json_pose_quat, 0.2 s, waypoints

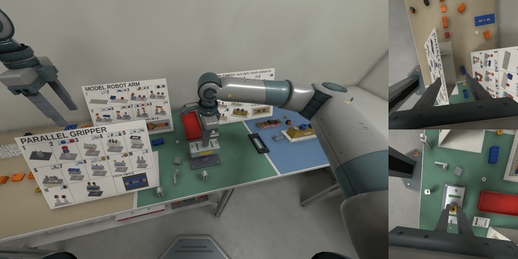R 521 -46 139, 0 0 -100, 98 21 0, 21. L 501 439 307, 0 0 -100, 98 21 0, 76. Base. Head 0 46. Camera 136 2 612, 69 0 -72, 0 -100 0
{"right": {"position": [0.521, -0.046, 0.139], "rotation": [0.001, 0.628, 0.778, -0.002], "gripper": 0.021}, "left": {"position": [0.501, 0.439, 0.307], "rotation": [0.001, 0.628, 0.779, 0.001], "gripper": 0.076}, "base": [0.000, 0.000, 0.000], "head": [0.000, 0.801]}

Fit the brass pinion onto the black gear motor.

{"right": {"position": [0.521, -0.046, 0.130], "gripper": 0.000}, "left": {"rotation": [0.000, 0.627, 0.779, 0.001]}}
